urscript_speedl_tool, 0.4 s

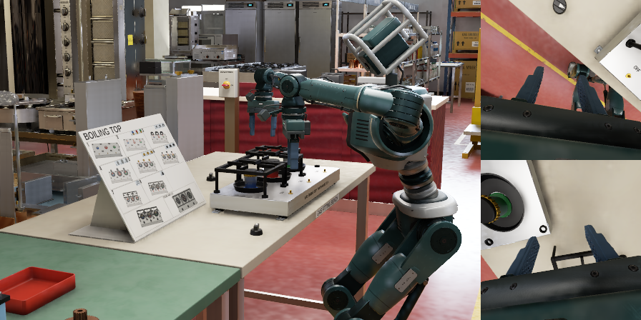R 83 371 2539, -3 100 -8, -91 1 42, 72. L 142 350 1838, 1 100 0, -4 0 100, 53. Base. Camera 1362, 0 18 98, 100 0 0

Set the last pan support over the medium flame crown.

speedl(in_tool([-0.207, 0.114, 0.005, 0.00, -0.12, 0.02]), a=5) # right
rq_move(88) # right
speedl(in_tool([0.000, 0.000, 0.000, 0.00, 0.00, 0.00]), a=5) # left
rq_move(133) # left
set_base([0.000, 0.000, 0.000])
